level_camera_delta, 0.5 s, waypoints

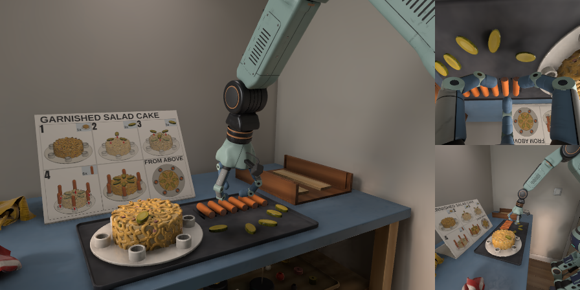R 35 269 756, -10 97 21, -99 -11 3, 39, tips 0 -28 133, 24 14 132, -24 13 132. Base. Camera 352, 0 19 98, 100 -1 0

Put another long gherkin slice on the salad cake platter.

R614538572512501506501t500500500i501499500m500500500
